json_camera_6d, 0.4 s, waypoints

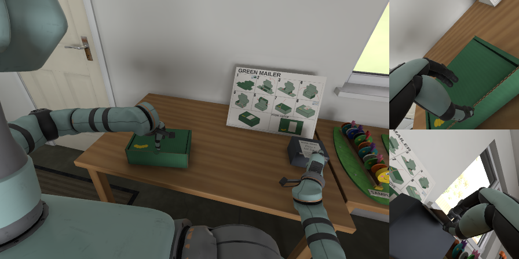R 445 104 706, 50 -6 86, 28 -93 -23, 0, tips 13 33 104, 18 46 105, 4 46 105. L -125 46 693, -3 77 64, -7 64 -77, 48, tips 13 -9 104, 18 -69 105, 4 -70 105. Base. Camera 1323, 3 -81 -58
{"right": {"position": [0.445, 0.104, 0.706], "rotation": [-0.815, -0.360, 0.454, 0.283, -0.931, -0.230], "gripper": 0.000, "thumb": [0.013, 0.033, 0.104], "index": [0.018, 0.046, 0.105], "middle": [0.004, 0.046, 0.105]}, "left": {"position": [-0.125, 0.046, 0.693], "rotation": [0.997, 0.064, -0.035, -0.068, 0.637, -0.768], "gripper": 0.048, "thumb": [0.013, -0.009, 0.104], "index": [0.018, -0.069, 0.105], "middle": [0.004, -0.070, 0.105]}, "base": [0.000, 0.000, 0.000]}

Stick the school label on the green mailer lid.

{"right": {"position": [0.448, 0.070, 0.693], "rotation": [-0.815, -0.361, 0.453, 0.284, -0.931, -0.230], "gripper": 0.000, "thumb": [0.014, 0.040, 0.102], "index": [0.017, 0.041, 0.104], "middle": [0.003, 0.043, 0.104]}, "left": {"position": [-0.125, 0.046, 0.693], "rotation": [0.997, 0.064, -0.034, -0.068, 0.637, -0.768], "gripper": 0.048, "thumb": [0.013, -0.009, 0.104], "index": [0.018, -0.069, 0.105], "middle": [0.004, -0.070, 0.105]}, "base": [0.000, 0.000, 0.000]}
